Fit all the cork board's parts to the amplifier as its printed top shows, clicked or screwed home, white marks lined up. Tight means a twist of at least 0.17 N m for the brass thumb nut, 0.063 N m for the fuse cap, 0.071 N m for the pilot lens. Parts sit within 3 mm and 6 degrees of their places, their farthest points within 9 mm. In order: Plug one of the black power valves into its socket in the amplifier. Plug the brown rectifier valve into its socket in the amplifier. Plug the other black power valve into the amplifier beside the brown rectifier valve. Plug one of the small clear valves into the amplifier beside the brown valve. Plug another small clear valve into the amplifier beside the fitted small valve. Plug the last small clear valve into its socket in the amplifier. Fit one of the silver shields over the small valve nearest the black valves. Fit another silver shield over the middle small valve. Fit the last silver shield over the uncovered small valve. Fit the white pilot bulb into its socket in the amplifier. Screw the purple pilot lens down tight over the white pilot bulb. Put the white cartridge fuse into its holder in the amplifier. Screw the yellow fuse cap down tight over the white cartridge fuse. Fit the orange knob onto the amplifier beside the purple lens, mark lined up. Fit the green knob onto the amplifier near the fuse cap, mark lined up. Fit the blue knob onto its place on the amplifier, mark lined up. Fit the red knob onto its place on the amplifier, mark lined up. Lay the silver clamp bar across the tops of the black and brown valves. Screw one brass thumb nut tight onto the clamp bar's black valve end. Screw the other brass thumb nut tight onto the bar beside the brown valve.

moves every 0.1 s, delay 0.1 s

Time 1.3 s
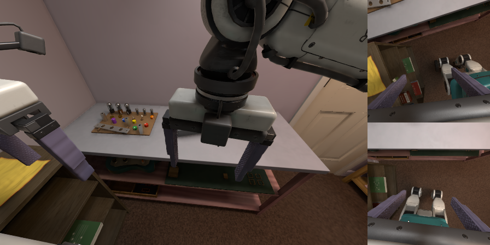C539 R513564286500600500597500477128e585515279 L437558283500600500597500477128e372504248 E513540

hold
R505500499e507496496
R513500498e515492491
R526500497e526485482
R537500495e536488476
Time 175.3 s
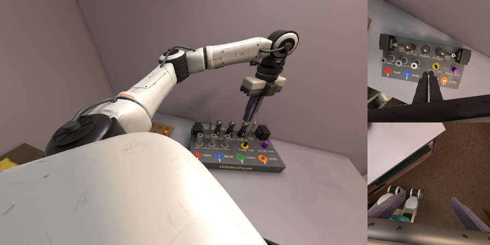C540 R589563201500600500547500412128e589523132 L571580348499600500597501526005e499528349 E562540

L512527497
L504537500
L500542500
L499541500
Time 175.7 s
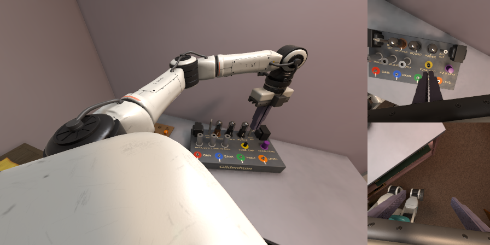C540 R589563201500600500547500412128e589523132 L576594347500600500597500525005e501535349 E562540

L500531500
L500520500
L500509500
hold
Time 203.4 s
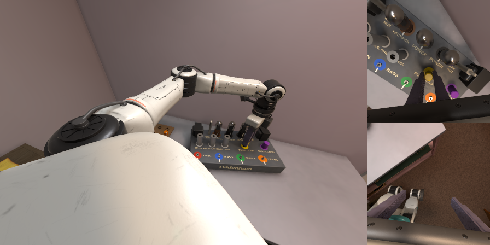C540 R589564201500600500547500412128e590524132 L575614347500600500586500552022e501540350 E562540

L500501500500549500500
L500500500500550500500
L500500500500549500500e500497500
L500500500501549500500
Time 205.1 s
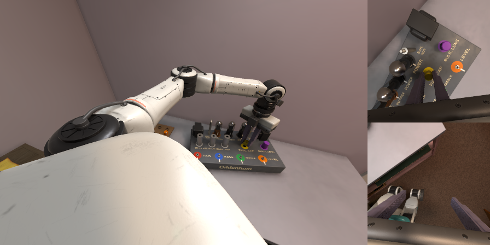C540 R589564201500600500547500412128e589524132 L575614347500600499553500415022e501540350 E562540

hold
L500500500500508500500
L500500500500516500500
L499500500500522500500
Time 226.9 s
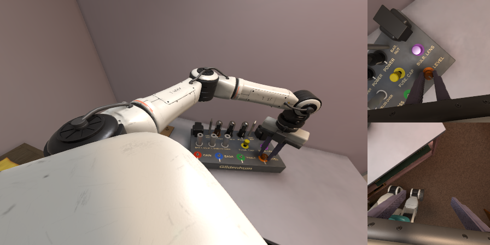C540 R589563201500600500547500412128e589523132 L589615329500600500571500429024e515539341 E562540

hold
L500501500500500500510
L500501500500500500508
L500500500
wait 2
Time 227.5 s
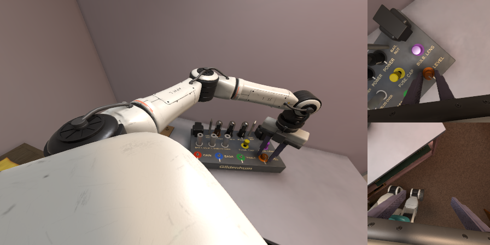C540 R589563201500600500547500412128e589523132 L589615329500600500571500429032e515539341 E562540

hold
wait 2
L500497500
L500493500
L500492500
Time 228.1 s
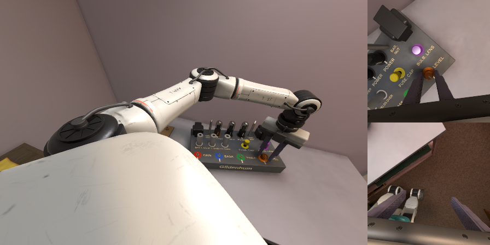C540 R589563201500600500547500412128e589523132 L589614329500600500571500429032e515538341 E562540

L500493500
hold
hold
L500500500500500500477
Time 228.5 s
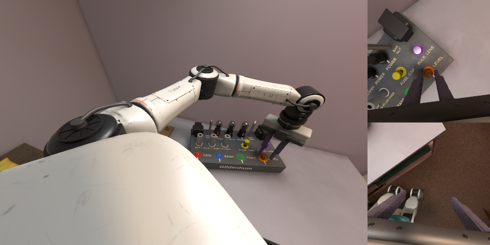C540 R589563201500600500547500412128e589523132 L589612329500600500571500429032e515537341 E562540

hold
hold
hold
hold
hold
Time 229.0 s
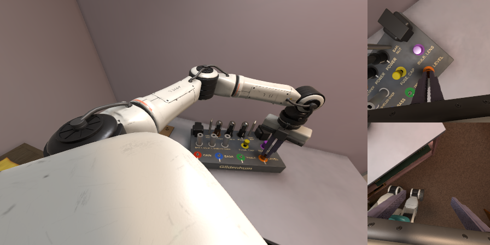C540 R589563201500600500547500412128e589523132 L589612329500600500571500429008e515537341 E562540

hold
L500502500
L500505500
L500508500
L499509500
L499512500
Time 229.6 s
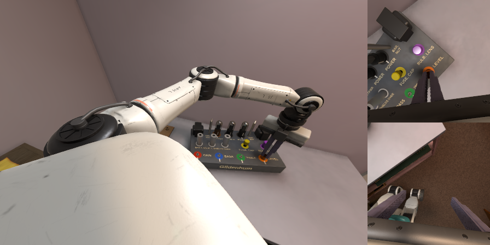C540 R589563202500600500547500412128e590523132 L589613329500600500571500429008e515538341 E562540

L498516500
L498520501
L497523501
L497524501
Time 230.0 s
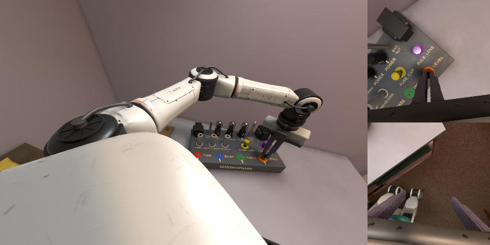C540 R589563202500600500547500412128e590524132 L590613329502600501571499429008e515538342 E562540

hold
hold
L498515500
L499508500
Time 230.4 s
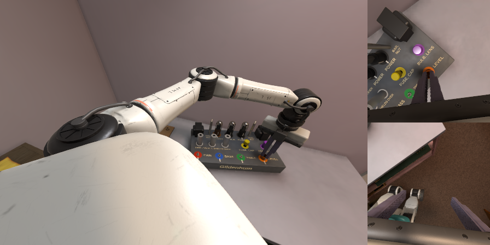C540 R589563202500600500547500412128e590524132 L589613329501600501571500429008e515538342 E562540

L500501500
L500496500499500501525
L500495500
hold
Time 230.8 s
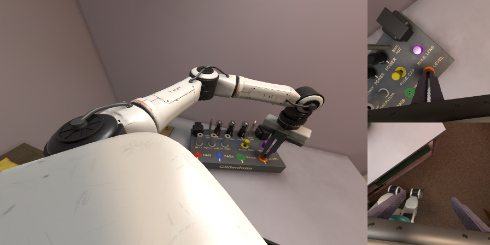C540 R589563201500600500547500412128e589523132 L589612329499600500571500429008e515538341 E562540

hold
hold
hold
hold
L500503500
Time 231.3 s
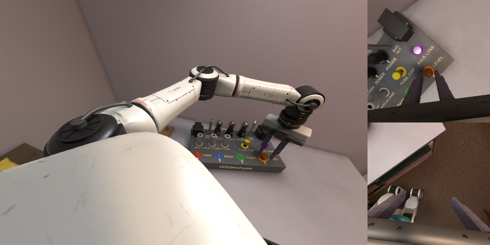C540 R589563201500600500547500412128e589523132 L589612329500600500571500429033e515537341 E562540

L500507500
L500508500
L500507500
hold
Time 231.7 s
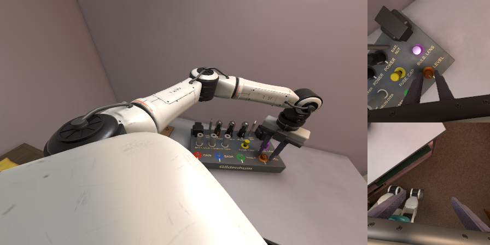C540 R589563201500600500547500412128e589523132 L589614329500600500571500429033e515538341 E562540

hold
L500500500500500499467
hold
hold
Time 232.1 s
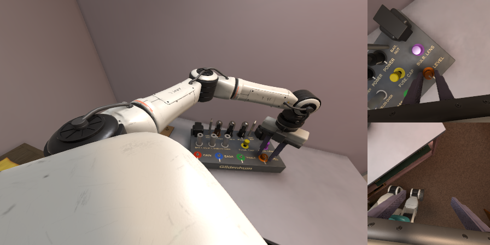C540 R589563201500600500547500412128e589523132 L589615329500600500571500429033e515539341 E562540

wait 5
L500499500
L500498500
hold
hold
L500502500
L500504500500500500510
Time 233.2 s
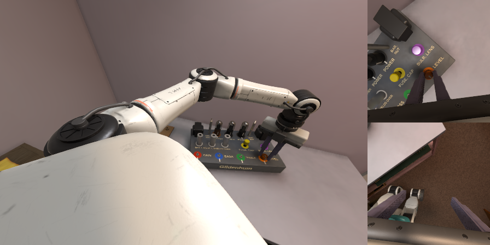C540 R589563201500600500547500412128e589523132 L589615329500600500571499429023e515539341 E562540

L500503500500500500509
L500501500
L500500500
hold
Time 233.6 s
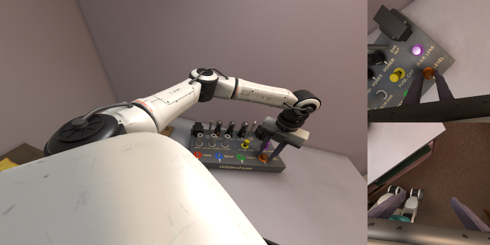C540 R589563201500600500547500412128e589523132 L589615329500600500571500429032e515539341 E562540

hold
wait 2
L500493500
L500485500500499500505
L500474500500496500500
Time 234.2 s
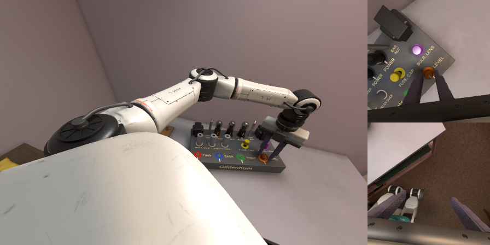C540 R589563201500600500547500412128e589523132 L589614329500600500571499429032e515538341 E562540

L498468500500494501500
L492470501500493501500
L484477503500493500500
L469485507500491500500e470489518
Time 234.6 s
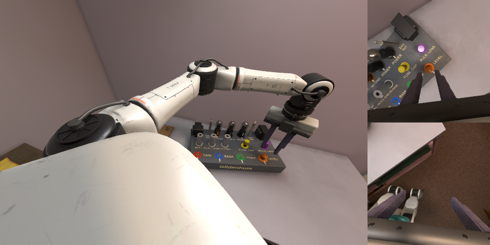C540 R589563201500600500547500412128e589523132 L586600329500600500577500436037e511532343 E562540

L455492510500488500500e458491523
L448497511500486500500
L446501511500485501500
L447502511499484501500
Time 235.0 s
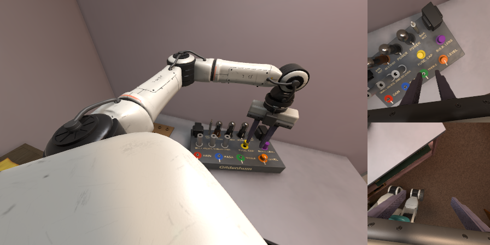C540 R589564201500600500547500412128e589524131 L570597333501600501586499449037e496530351 E562540

L446503512499483501500
L446503512499483501500
L446502511500482501500
L446502511500482501500
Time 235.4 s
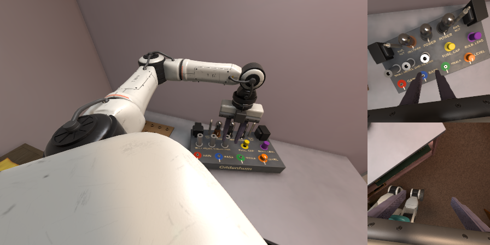C540 R589564201500600500547500412128e589524131 L546598338501600500596499472037e473532356 E562540

L446502512500482501500
L447502512499481501500
L447502511499481501500
L447502511500481501500
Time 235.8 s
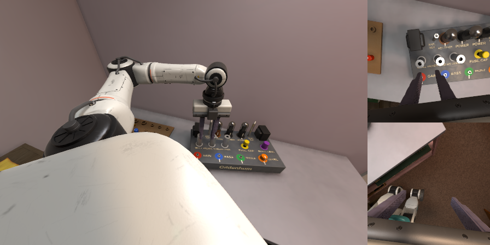C540 R589564201500600500547500412128e589524131 L520599343501600500600499504037e442537352 E562540

L447502511500482501500
L447502512500482501500
L447502512500481501500e454514467
L447502511500482501500e458516464
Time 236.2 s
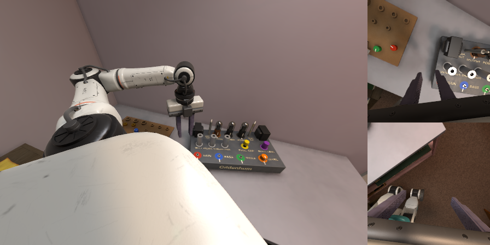C540 R589564201500600500547500412128e589524131 L496600348501600500595499532037e419542339 E562540

L447502511499482501500
L447502511500482501500
L447503511500483501500e468499458
L447503511500484501500
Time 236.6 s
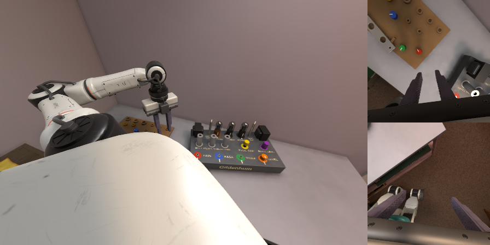C540 R589564201500600500547500412128e589524131 L473601353501600500582500557037e403545320 E562540

L448503512500485501500
L453508511500487500500
L460513508500488500500
L475521505500490501500e493505482
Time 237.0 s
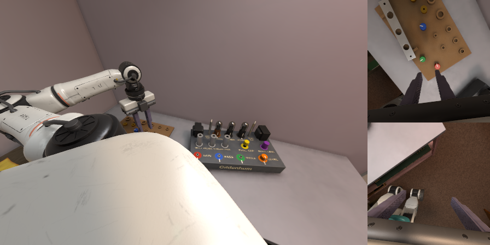C540 R589564201500600500547500412128e589524132 L451603357501600500568500574037e396545305 E562540

L489529503501492501500e498506492
L497536502501492501500e500507497
L499538500500492501500e501508500
L500530500500494500500
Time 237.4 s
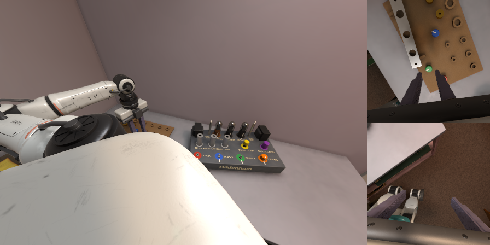C540 R589564201500600500547500412128e589524131 L446617358500600500557500582037e395549303 E562540

L501519500500496500500
L501509500
hold
hold
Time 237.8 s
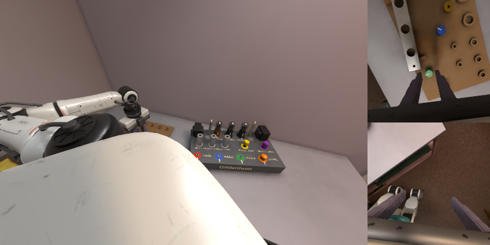C540 R589564201500600500547500412128e589524131 L446625358500600500553500585037e395549304 E562540

hold
L500508500
L501515500
L501515501e500505500
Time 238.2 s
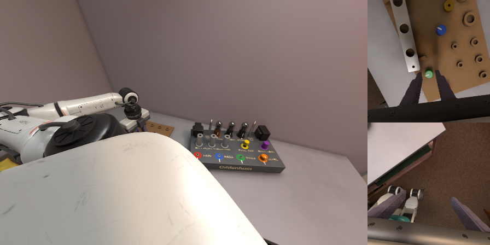C540 R589564201500600500547500412128e589524132 L446628358500600500553500585037e396549304 E562540

L500511500
L500506500
hold
hold
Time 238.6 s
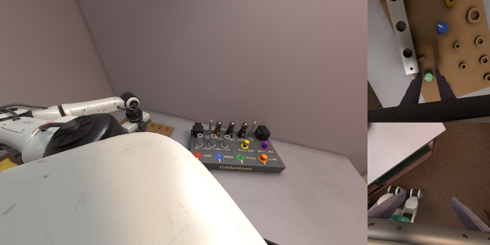C540 R589564201500600500547500412128e589524131 L446631359500600500553500585037e396551305 E562540

L500500500500500500463
hold
hold
hold
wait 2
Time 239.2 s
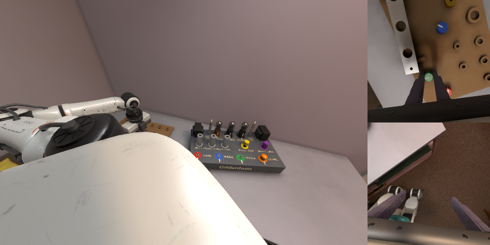C540 R589564201500600500547500412128e589524132 L446631359500600500553500585023e396551305 E562540

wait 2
L500494500
L500486500
L500475499e498498496
L501467499500499500500
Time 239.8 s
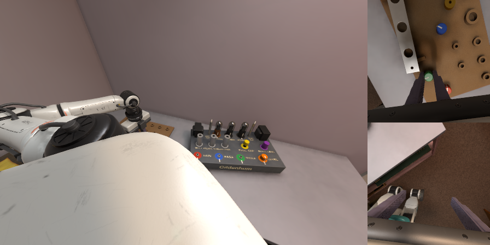C540 R589564201500600500547500412128e589524131 L446627358500600500553500585023e395550304 E562540

L504467499
L510472498500499500500
L524477494e505499514
L538481491500499500500e510499525
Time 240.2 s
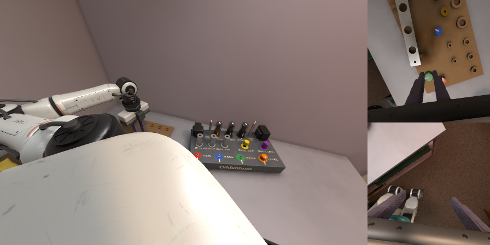C540 R589564201500600500547500412128e589524132 L450613358500600500551500586023e396548306 E562540

L546485490500498500500e515498533
L549489488499498500500e520497538
L550491488499498499500e523496539
L550492488500497499500e528494540
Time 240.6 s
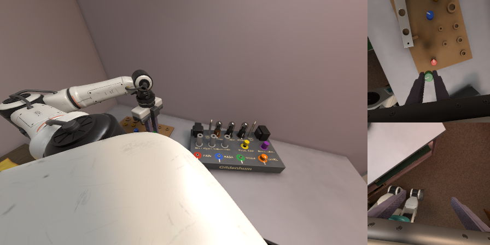C540 R589564201500600500547500412128e589524131 L467608354499600500550500587023e402547318 E562540

L550491488500497499500e531493539
L550490488500498499500e537490539
L550491488500498499500e542490537
L550492488500497499500
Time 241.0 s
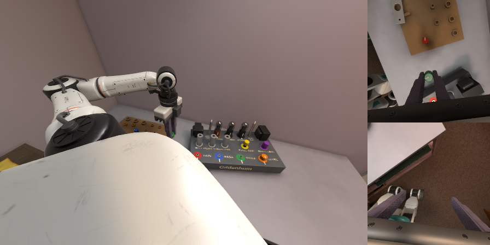C540 R589564201500600500547500412128e589524132 L489603348500600500547500589023e416543336 E562540

L550491488500497499500
L550491488499497500500
L550491488
L550491488500498499500
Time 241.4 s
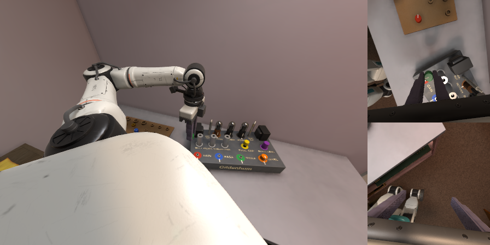C540 R589564201500600500547500412128e589524132 L511600343499600500542501591023e438538350 E562540

L550490488501497498500
L550490488500497499500
L550491488e553487503
L550492488500498499500e550487499
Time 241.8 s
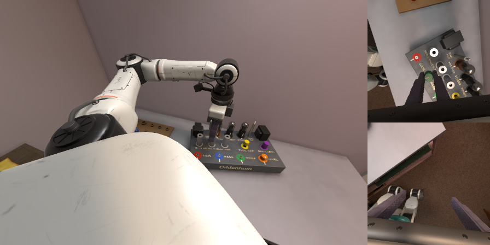C540 R589564201500600500547500412128e589524132 L536595337499600500539501592023e468531356 E562540

L549492488
L547494488500498499500
L541501490
L532508492500499499500
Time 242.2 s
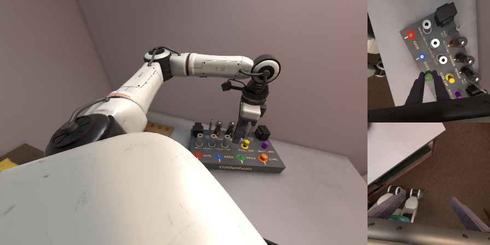C540 R589564201500600500547500412128e589524132 L558592332499600500536501593023e488528353 E562540

L519518496501498499500
L507528499
L502535500500499499500
L500536500
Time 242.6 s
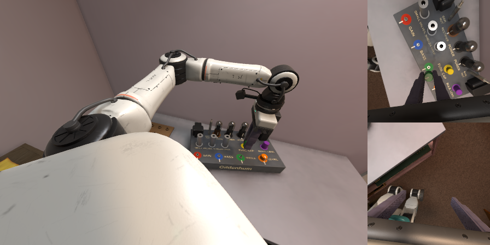C540 R589564201500600500547500412128e589524132 L565602330500600500534500594023e493532352 E562540

L499529500
L500518500
L500508500
hold
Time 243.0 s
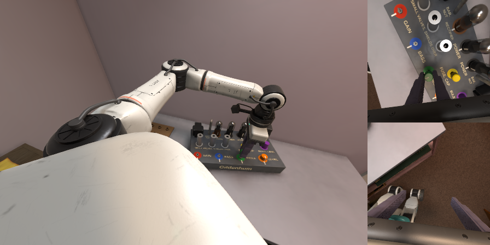C540 R589564201500600500547500412128e589524132 L565612330500600500533500594023e494536352 E562540

hold
hold
L500502500
L500505500
L500506500
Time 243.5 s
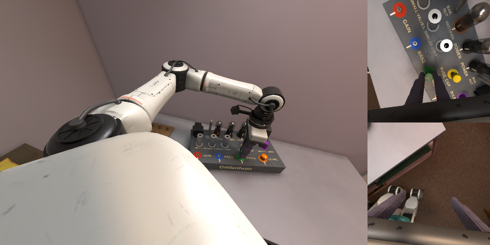C540 R589564201500600500547500412128e589524132 L565613330500600500534500594023e494537352 E562540

L500506500
L499508500e500500500
L499508500e500501500
L500505500e500501500
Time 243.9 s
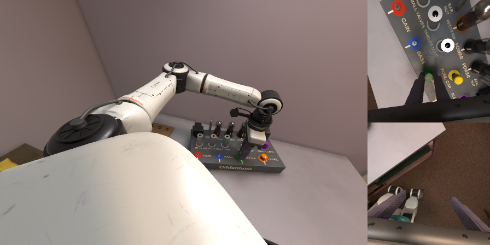C540 R589564201500600500547500412128e589524131 L565617330500600500534500594023e494538352 E562540

Le500501500
hold
hold
L500500500500500500510
L500500500500500500509
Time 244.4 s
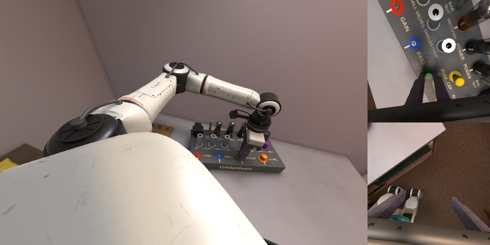C540 R589564201500600500547500412128e589524132 L565617330500600500534500594023e494538352 E562540

hold
hold
hold
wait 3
L500495500
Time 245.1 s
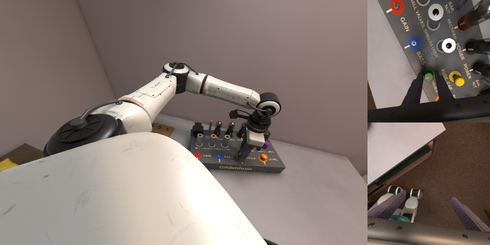C540 R589564201500600500547500412128e589524131 L565617330500600500534500594032e494538352 E562540

L500489500
L500488500
L500490500
hold
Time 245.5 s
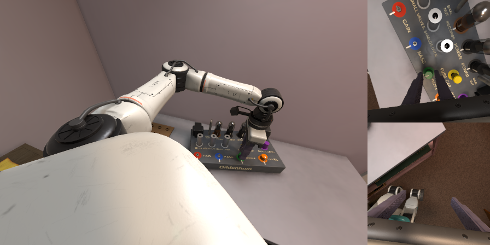C540 R589564201500600500547500412128e589524132 L565613330500600500534500594032e493536352 E562540

hold
L500500500
L500500500500500500477
hold
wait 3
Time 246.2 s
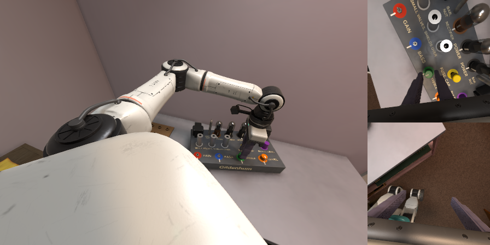C540 R589564201500600500547500412128e589524131 L565612330500600500534500594015e493536352 E562540

hold
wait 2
L500501500
L500503500
L500506500
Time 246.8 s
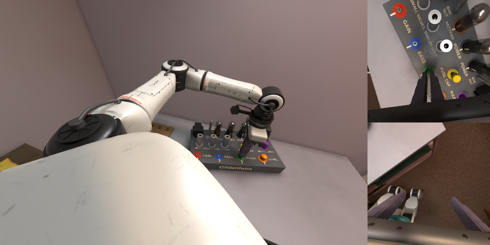C540 R589564201500600500547500412128e589524132 L565613330500600500534500594009e493536352 E562540

L500507500
L499509501
L499513501
L498517501
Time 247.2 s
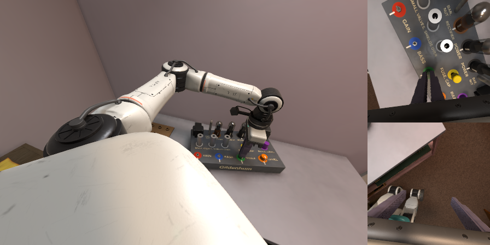C540 R589564202500600500547500412128e590524132 L565614331501600500534499594009e494537353 E562540

L498520501
L498522501
hold
hold
L498514501
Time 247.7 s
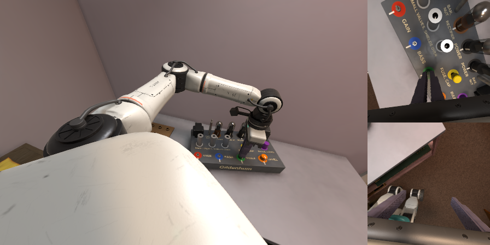C540 R589564202500600500547500412128e590524132 L565614331501600500534499594009e494537353 E562540

L499507501
L500501500
L500496500500500500524
L500495500
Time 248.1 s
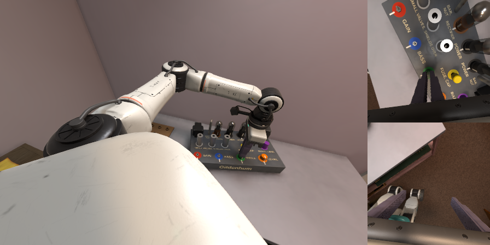C540 R589564201500600500547500412128e589524132 L565614330500600500534500594009e493537352 E562540

hold
hold
hold
hold
